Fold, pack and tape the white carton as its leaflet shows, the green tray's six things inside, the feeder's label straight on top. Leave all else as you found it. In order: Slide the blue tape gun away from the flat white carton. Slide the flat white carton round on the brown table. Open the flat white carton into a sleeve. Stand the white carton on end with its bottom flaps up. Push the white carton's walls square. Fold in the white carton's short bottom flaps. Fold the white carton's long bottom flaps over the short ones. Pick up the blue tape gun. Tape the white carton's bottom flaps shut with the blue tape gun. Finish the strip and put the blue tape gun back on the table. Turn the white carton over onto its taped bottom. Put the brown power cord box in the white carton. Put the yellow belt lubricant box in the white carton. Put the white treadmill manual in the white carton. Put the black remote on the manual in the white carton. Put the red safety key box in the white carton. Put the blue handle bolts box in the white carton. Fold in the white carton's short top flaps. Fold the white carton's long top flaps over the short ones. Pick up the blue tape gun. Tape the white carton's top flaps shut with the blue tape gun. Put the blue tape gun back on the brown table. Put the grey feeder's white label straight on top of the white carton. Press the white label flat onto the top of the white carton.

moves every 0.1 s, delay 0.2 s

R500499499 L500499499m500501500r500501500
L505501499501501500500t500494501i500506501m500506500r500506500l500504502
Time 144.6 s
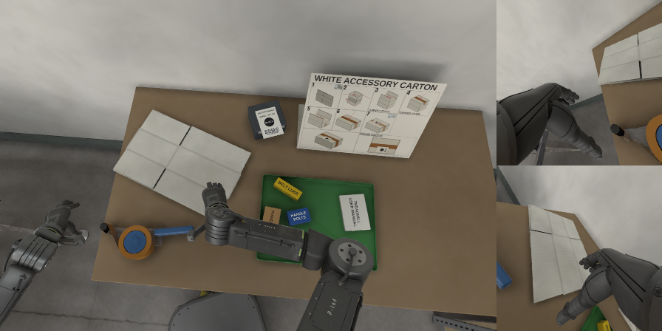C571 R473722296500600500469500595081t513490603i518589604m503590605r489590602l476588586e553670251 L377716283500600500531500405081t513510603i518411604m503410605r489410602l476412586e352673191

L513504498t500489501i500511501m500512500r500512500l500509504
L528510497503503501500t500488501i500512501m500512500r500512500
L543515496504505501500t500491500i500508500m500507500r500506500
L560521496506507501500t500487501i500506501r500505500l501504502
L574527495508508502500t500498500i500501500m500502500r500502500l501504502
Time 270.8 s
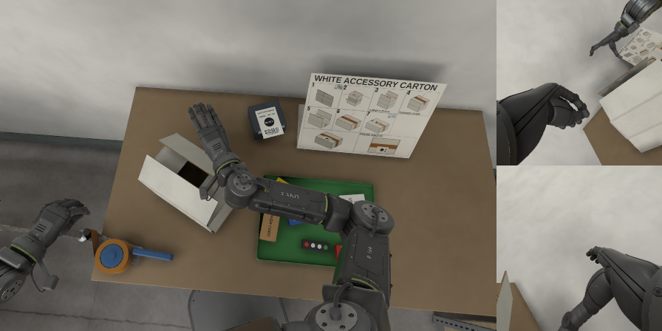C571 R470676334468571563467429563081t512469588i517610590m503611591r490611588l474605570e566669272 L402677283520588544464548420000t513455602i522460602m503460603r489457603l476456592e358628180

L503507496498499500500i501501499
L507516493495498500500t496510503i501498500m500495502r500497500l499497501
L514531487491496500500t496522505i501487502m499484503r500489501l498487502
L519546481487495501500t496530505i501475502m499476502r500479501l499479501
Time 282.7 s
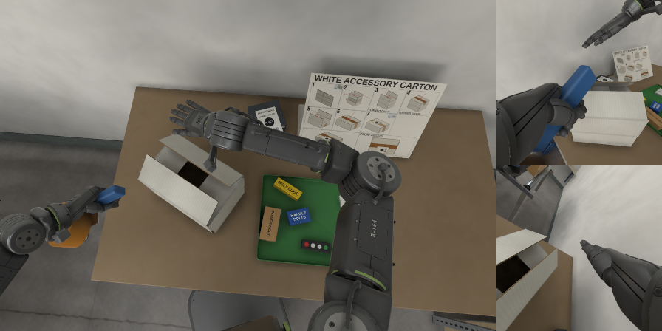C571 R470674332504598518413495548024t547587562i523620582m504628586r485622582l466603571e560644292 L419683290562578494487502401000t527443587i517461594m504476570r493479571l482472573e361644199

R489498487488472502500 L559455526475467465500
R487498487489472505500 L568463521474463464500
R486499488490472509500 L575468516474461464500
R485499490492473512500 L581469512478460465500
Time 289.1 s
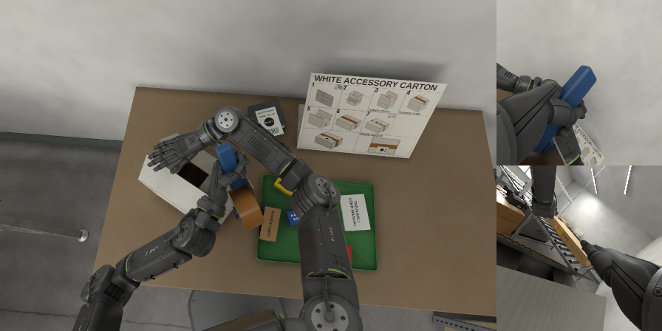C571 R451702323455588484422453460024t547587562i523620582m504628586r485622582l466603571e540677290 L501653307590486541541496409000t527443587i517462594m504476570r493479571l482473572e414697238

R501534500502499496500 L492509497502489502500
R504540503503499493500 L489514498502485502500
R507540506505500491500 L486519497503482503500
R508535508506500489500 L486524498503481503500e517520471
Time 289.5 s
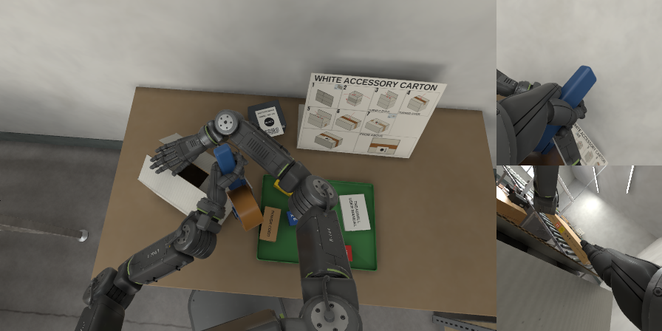C571 R451709323457589484421454459024t547587562i523620582m504628586r485622582l466603571e538679289 L499655307588487546546498411000t527443587i517462594m504476570r493479571l482473572e416699235

R509532508506500489500 L487528498503482503500e515518471
R507528507506500489500t500499501 L489529499503486503500e511514474
R505524505505500491500 L492528499502490502500e507511478
R503518503504500492500t501499502l500499501 L494524498501494502500e504508483
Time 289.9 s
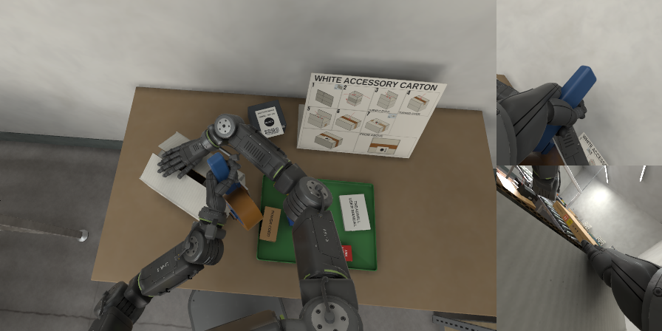C571 R453720326466593488417465457024t546588561i523620582m504628586r485622582l466603571e535679289 L495662307578488561562503422000t527443587i517462594m504476570r493479571l482473572e421705227

R502514501503500494500t499499502 L496518498500496501500e502505488
Rt499500502m500498502l499498502 Le501503494
Rt500499501m500498503l499497503 L499505500
R501505500r501498502
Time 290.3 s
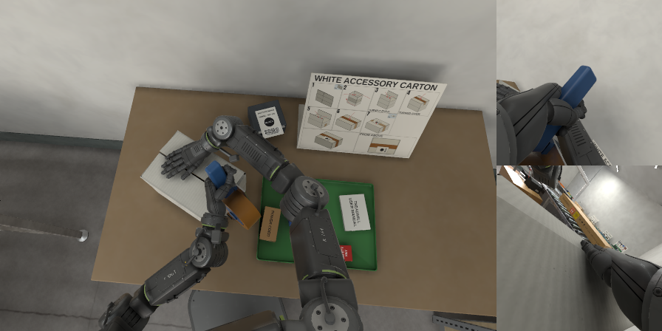C571 R455726327474596492415473455026t547587562i522622580m504631583r485623581l467605570e533679289 L492670307573488568569507428000t527443587i517462594m504476570r493479571l482473572e422708220

Ri500497503
Rt500500501i500497504l498498503
Rt502499501i500496504l498497503
Rl498497504
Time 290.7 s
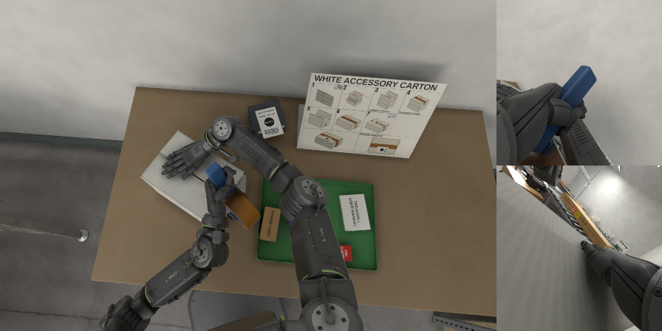C571 R455726327474596493415474455027t546587563i522623579m503632582r485623581l468604570e533679289 L492671307572488568569507428000t527443587i517462594m504476570r493479571l482473572e423709219

Rt500500501i501496505m501496505r501497503l498496504
Rt499500500m501495505
Rm501495506r501497504l498496504 L500499500
Rt498501499i501495505m501494506r501497504
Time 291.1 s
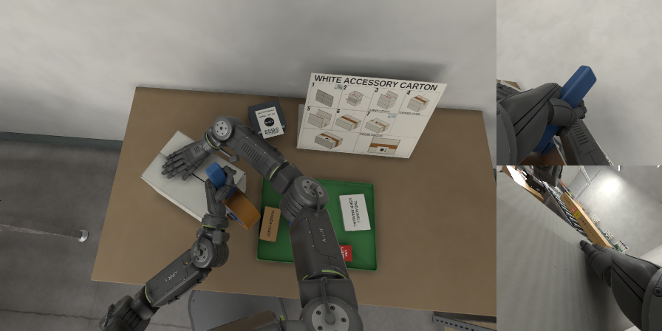C571 R455726327474596493415473455028t548586563i522622579m503632582r485622581l467604571e533679289 L492671307572488568569507428000t527443587i517462594m504476570r493479571l482473572e423709219

Rt495502500i501494506m501493507
Rt501500500m501492508
Rt499501500m501494507l498496504
Rt501500500i501495506m501493507
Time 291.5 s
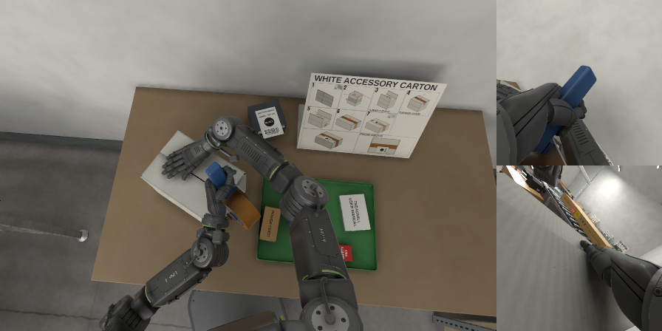C571 R455726327474596493415473455026t546587563i522621580m503630583r485622582l467604571e533679289 L492671307572488568569507428000t527443587i517462594m504476570r493479571l482473572e423709220

Rt501500500
Rm502493508 L498499502499499500500
Ri501494506 L494499506499498499500
Rt501500500r501498502 L490500510499496499500
Rt500500499m502493508 L487500514499495499500
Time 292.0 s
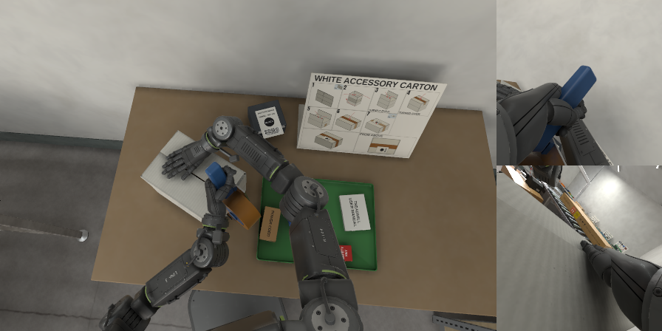C571 R455726327473596493415473455025t547587563i522621581m503630584r485621582l467603572e533679289 L492671307572488568569507428000t527443587i517462594m504476570r493479571l482473572e423709220

L486501516499494499500e500497506
Rm502492508 L487501515498495499500e499497507
Rt499501500m502493508r501499501 L489500512498496499500e499498506
Rt500500501 L493500507499497500500t502479475e499499504
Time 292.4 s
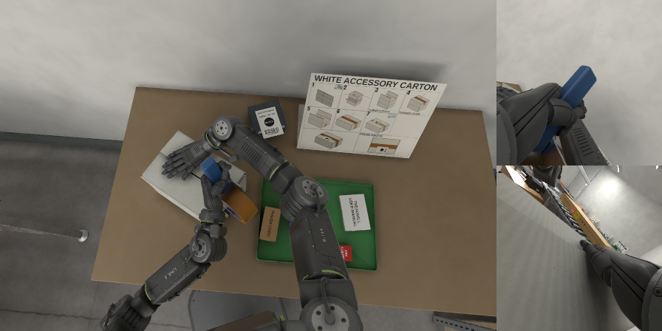C571 R455726327473596492415473455026t548587562i522621581m503630585r485621583l467603572e533679289 L489672311569487572573506432000t527443587i517462594m504476570r493479571l482473572e423708220

Rt500500501m502492508
Rm502491509
Rt501500500i502495506
Rm502492507
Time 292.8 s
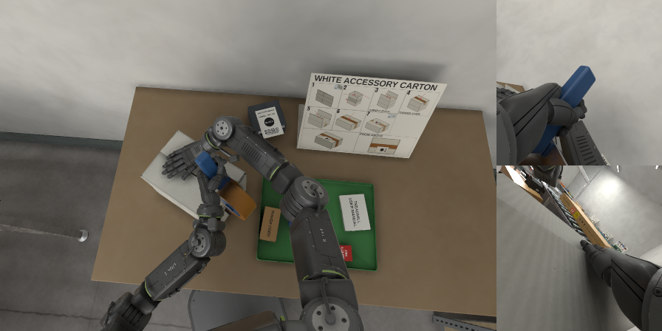C571 R455726327473596492415473455025t547587563i522620581m503630585r485621583l466603572e533679289 L486672314565487574575504434000t528443587i517461594m504476570r493480570l482474571e423708222

Rm502492508r501500500l498497503
L498499500
Rt499501500i502494506 L497499501
hold
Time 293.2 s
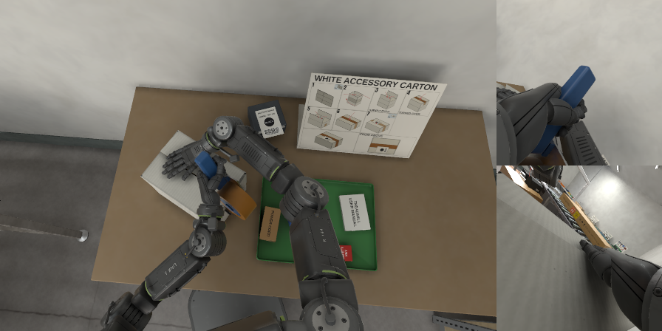C571 R455726327473596492415473455026t548587562i522621581m503629585r485621582l466603571e533679289 L486672314565487575576503435000t528443587i517461594m504476570r493480570l482474571e424708222

L497499501
Rt501500500i502495505m502491509l498496503
Rt499500500
Rt499500500
Rl498497503
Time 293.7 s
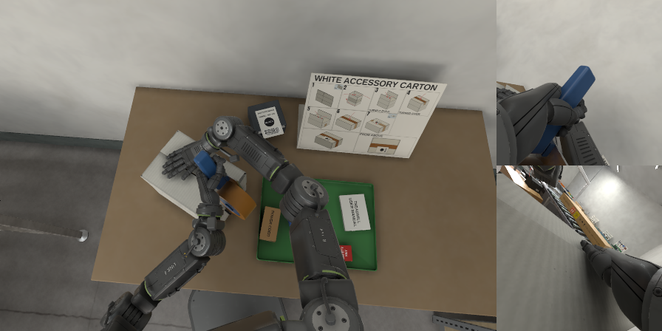C571 R455726327473596492415473455025t547587562i522621581m503629585r486621582l466603571e533679289 L486672314565487575576503435000t528443587i517461594m504476570r493480570l482474571e423708222

Rt500500501r500501500l498498503
L498498500
Rt499500500l499496504 L498496501
Rt500500499l499496504 L496491502500501501500
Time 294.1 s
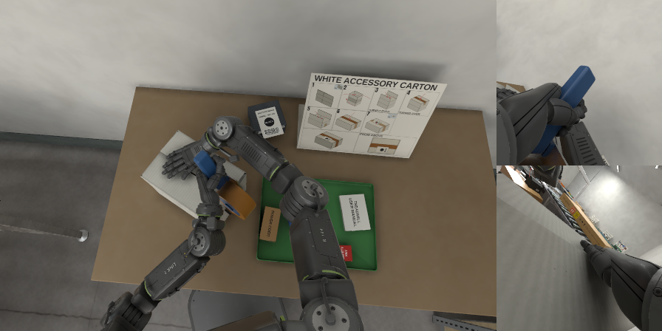C571 R455726327473596492415473455025t547587562i522621581m503629585r486622582l466603571e533679289 L486672314565487575576503435000t528443587i517461594m505476570r493480570l482474571e423708222

Rr499500499 L495485504499500500500
Rt501500500m503490510 L493481505498500500500
Rr499500500 L492478506498500499500
L490479506498500499500
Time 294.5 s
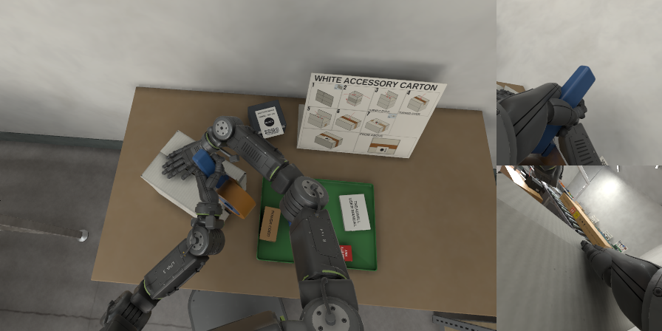C571 R455726327473596492415473455025t546587562i522621581m503629585r486622582l466603571e533679289 L485670315565487575576502435000t528443587i517461594m505476570r493480571l482474571e423707223

L488480508497500498500e494492514
L485483509497499497500e492492513
L482487511497499497500e491493512
Rr500500499 L480491512497499497500e489494509
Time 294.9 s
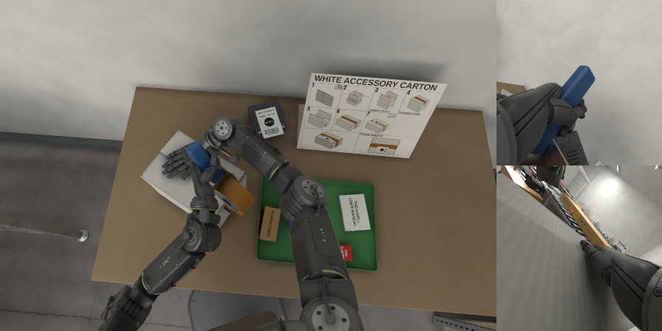C571 R455726327473596492415473455025t547587562i522620581m504629585r485622582l466603571e533679289 L482664317564487576576497435000t528443587i517461594m505476570r493480571l482474571e424706226

Rl499496504 L478495513497499498500e488495507
Rr501500500 L476498514497498497500e487495505
L472500515497498497500
Rm502490510r500500501l500496504 L469501516497497498500
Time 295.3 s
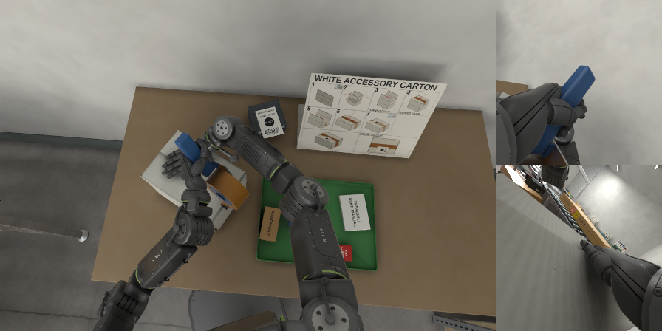C571 R455726327473596492415472455025t547587562i523620581m504629585r485622582l466603571e533679289 L477661321562487577577490437000t528443587i517461594m505476570r493480571l483474571e422704229

L467503517497497498500t503479474
Rm502489511l501498502 L466504518498497498500
Ri501494506r500501499l501502498 L467505518497498497500e483495502
Rr500499500l501504497 L468506517498497497500e483494503
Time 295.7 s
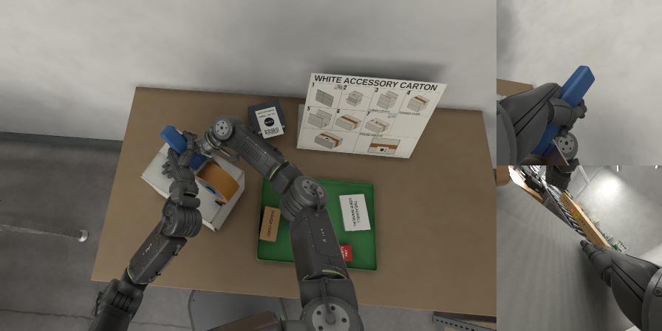C571 R455726327473596492415473455025t547587562i523621581m504630585r485622582l465600575e533679289 L468661326559487580578484440000t529443587i517461594m505476570r493480571l483474572e418703230

Rr500501499 L469505516498497496500t502479475
Ri500494506m501488512r500500499l500502498 L473505514498497497500
Rm500488512r500499501 L478504512498498498500
Ri500494507r500499501 L485503508499499499500
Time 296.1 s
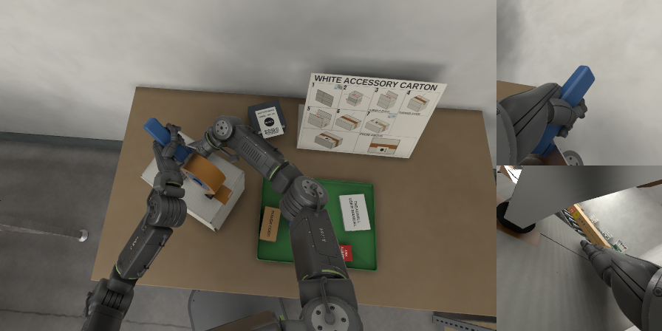C571 R455726327473596492415472455025t547587562i523621581m505630584r485622581l466603572e533679289 L458663332556487582579479442000t530443586i517461594m505476570r493480571l483474571e413701231

Rl500499500
Ri500494507
Rl500499500
Ri500493507l500502497
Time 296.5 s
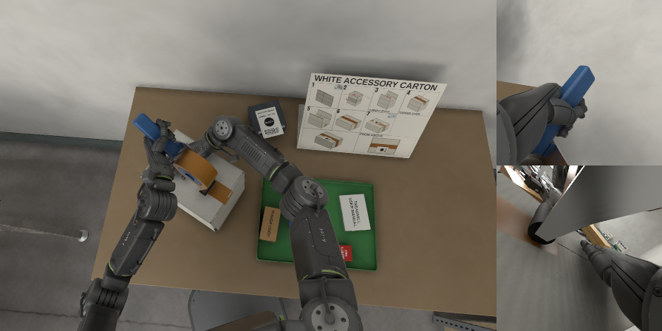C571 R455726327473596492415472455025t547587562i523621581m504630585r485622581l467602573e533679289 L452664335554487583579475444000t530443586i517461594m505476570r494480571l483474571e411700231

hold
Ri500493506
R502503500m500488511
R502499502 L500501500
R508493504502502497500m500487511l499502497 L500502500
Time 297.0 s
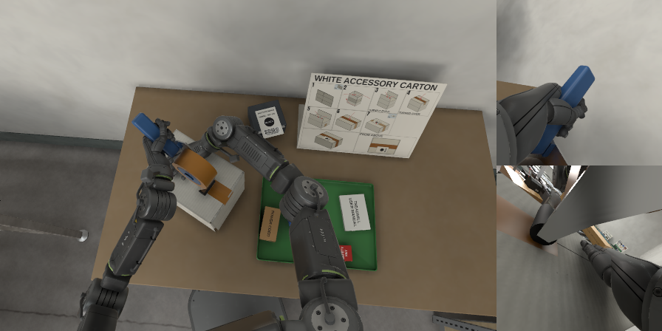C571 R455726327473596492415472455025t547587562i523620581m504630585r485622581l467601575e533679289 L452664335554487583579475444000t530443586i517461594m505476570r494480571l483474571e411700231

R516487505501505498500i500495506m500488511e521494503 L500503499
R529486506501511499500m500488510 L501503499
R544489504500519501500i499498502m500490508 L501503499
R554495502499525503500i500504496m500492506
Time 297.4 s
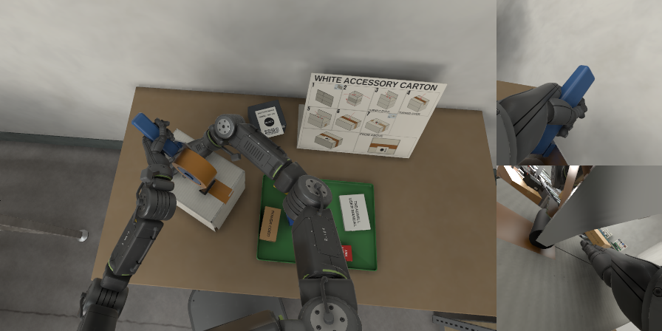C571 R457724328474596493413474458020t547587562i523616586m504623591r485622582l467601574e536678290 L452664335554486583579475444000t530443586i517461594m505476570r494480571l483474571e411700231

R558501499499527504500i500505494m500497503 L501502498
R551508498499525504500i500505495m500499501
R539515498499519503500m500501499 L498502500
R525518499499512502500m500502499 L494502503501499501500
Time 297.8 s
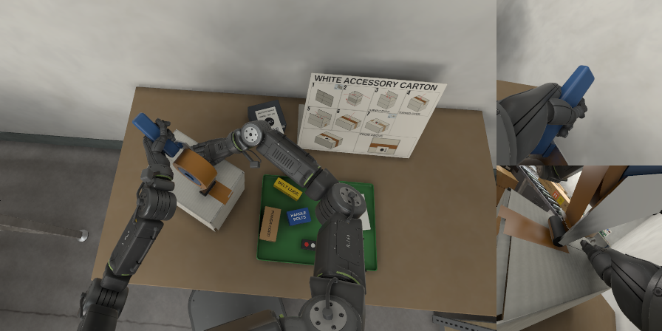C571 R473722330471596500406471481018t547587562i523619583m504617596r485622582l467601574e555680285 L452665335554487583579474444000t530443586i517460594m505476570r494480571l483474571e411700231

R513518499m500501500 L487503507501499500500
R506515500m499500500 L481503511500499499500
R502510500500502499500m499498502 L474504515500500499500
Rm499497503 L470504518500500499500e491495502
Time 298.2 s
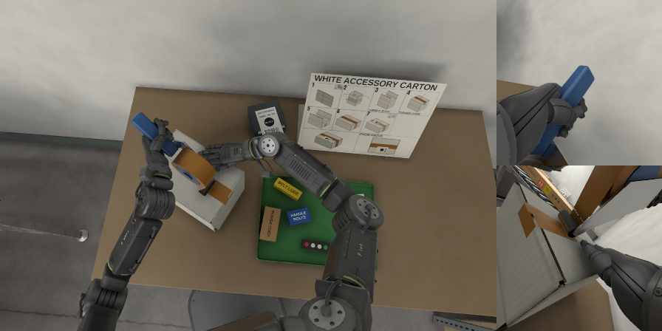C571 R481727330468595503406468493025t547587562i522621581m504629585r485622582l467601574e565682279 L450665336554487583579473445000t530443586i517460594m505476570r494480571l483474571e411700231

Rm499495506l500499500 L468505519500500499500e492495502
Ri500497504r500498502 L468505519499500499500
Rm498494507r500497503 L468505519499500499500
Ri500496505m498493508l500503496 L467505520499500499500
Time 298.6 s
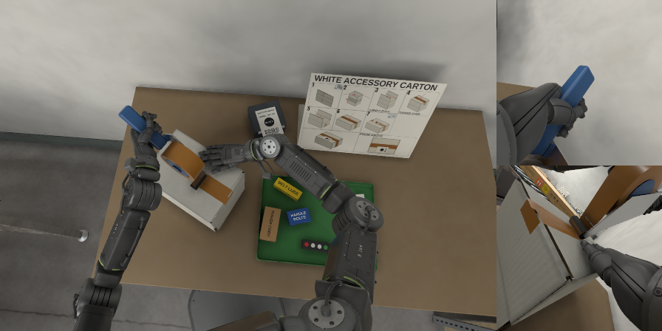C571 R481728330467594504406467494027t547587562i523623578m505632582r485624580l467601575e566683278 L442666342554487583578470445000t530443586i517460594m505476570r494480571l483474571e408698232

Ri500495506l500504495 L467505520499499499500
Ri500494506m498492509l500504495 L467504520500499499500
Ri500495506m497491510r500497503 L468505519500500499500
Rt499500500i500494507r500497504l500499500 L468504519500500499500
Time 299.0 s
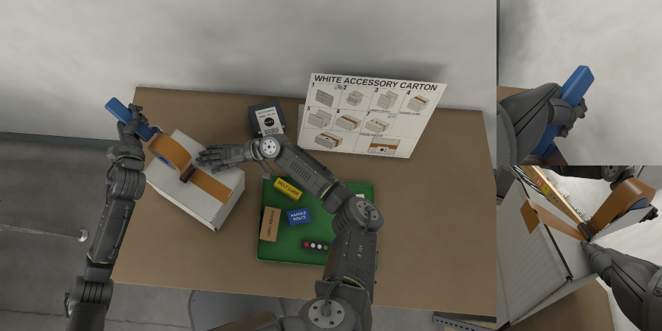C571 R481728330467594504406467494027t547587562i523623578m505631582r485623580l467602574e566683278 L432668349553487584577465446000t530443586i517460594m505476570r494480571l483474571e404695234

Ri500495506m497490510 L467505519499500499500e484484509
Ri500493507 L468504519499500499500e485483510
Rt501500500i500493507m497490510r500497504l499503496 L468505519499499498500e486483510
Ri500493507m498490510r500497504 L469505518499499498500e489484510
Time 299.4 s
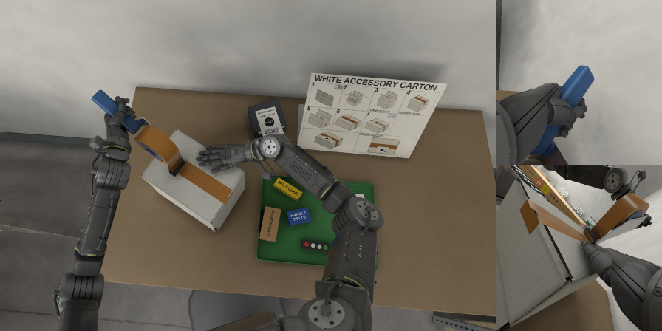C571 R481728330466594504406467494026t546588562i522622579m504630584r485622581l467600575e566683278 L422669355553487584575462447000t530443586i517460594m505476570r494480571l483474571e400691237

Rm498490510l499504495 L471506517499499498500
Rm498490511r500498502l500502497 L472506516499499498500
Ri500493507m498489511r500497503l500499501 L472507515498499498500
Ri500493508l500499501 L473506514498499497500
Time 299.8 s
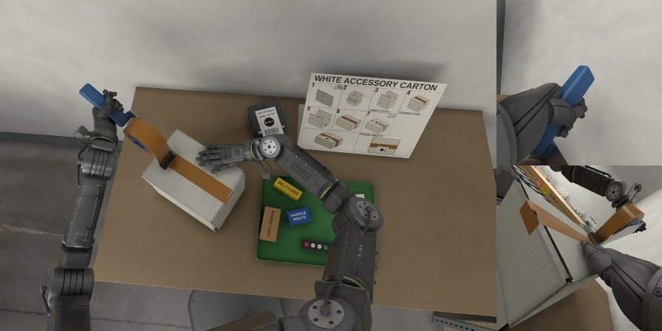C571 R481728330466594504406466494026t547587562i522621580m504630584r485622582l467602573e566683278 L412671361551487585574457448000t530443586i517460594m505476570r494480571l483474571e396686240

Rr500498502l500502497 L475507514498499497500
Rr500498502 L476507513498499497500
L478505511498498497500
Rm498489511r501498502 L480505510498498498500
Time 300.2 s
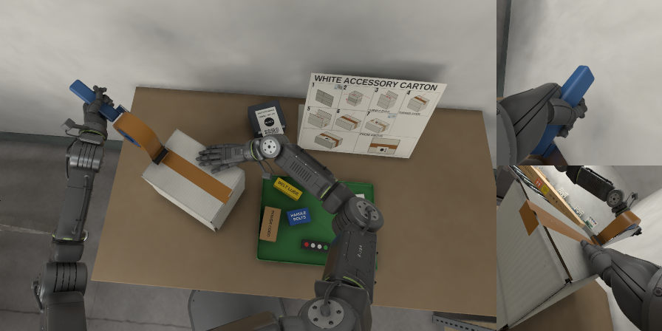C571 R481728330466594504406466494025t547587562i522621581m504629585r485621582l467600575e566683277 L404673365550487586572452450000t530443586i517460594m505476570r494480571l483474571e394681243

Ri501493508l499502497 L481504509498498498500
L484503508498499498500
Rm497488511 L487502506499499498500
Ri500491509 L492500504
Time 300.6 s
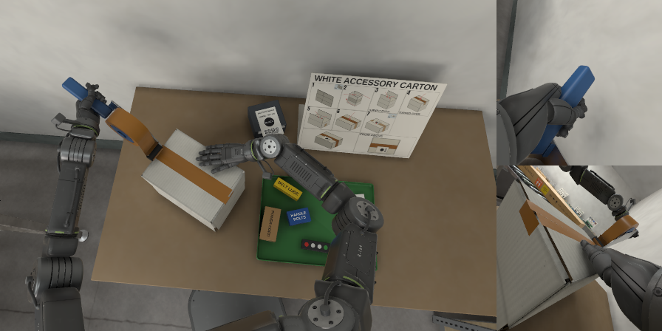C571 R481728330466594504406466494025t547587562i522621581m504630585r485621582l467601574e566683277 L398675369548487587571448453000t530443587i517461594m505476570r493480571l483473572e393677245

Ri500490509
hold
Ri501493507
hold
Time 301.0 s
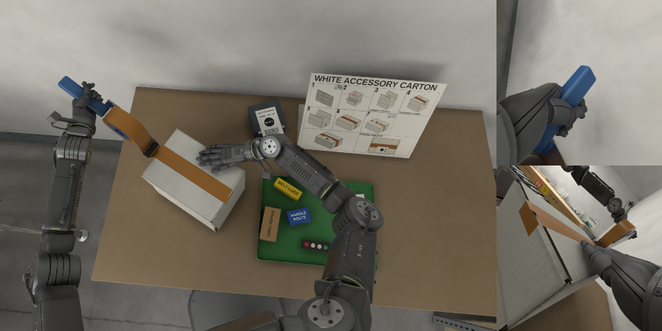C571 R481727330465594504406466494024t547587562i522620582m503629586r485621583l467601574e566683277 L395676370547486587571447453000t529443587i517461594m504476570r493479571l483473572e393675247

Rr500499501
Ri501493507m498489511
L500500499498500499500
Rr501499501 L499503500498500498500
Rm498488511l500499501 L499508500498500496500
Rl500502498 L498513501499500495500
L499516501498500494500
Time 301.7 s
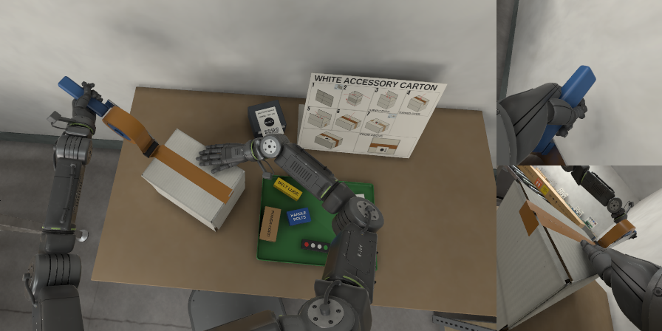C571 R481727330465594504406466494025t547587562i522621581m503629585r485621582l467602574e566683277 L394676370547487587571447453000t529443587i517461594m504476570r493479571l483473572e393675247

L501516499497500493500
Ri502493507l500500499 L503514498496500494500
Rl500500499 L505510497496500495500
L504506497497500496500
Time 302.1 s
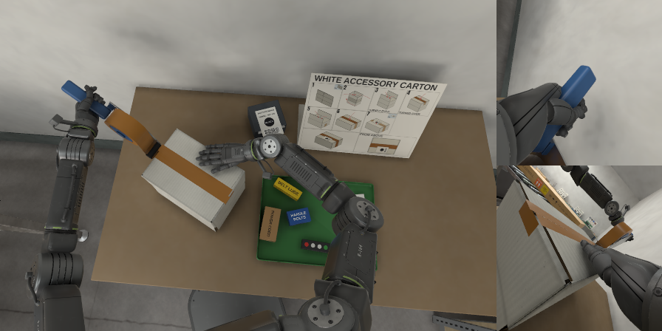C571 R481727330465594504406466494025t547587562i522621581m503629585r485621582l467603572e566683277 L394681371547485587567442454000t529443587i517461594m504476570r493479571l483473572e394675247

hold
Rm498488511
hold
L502499499
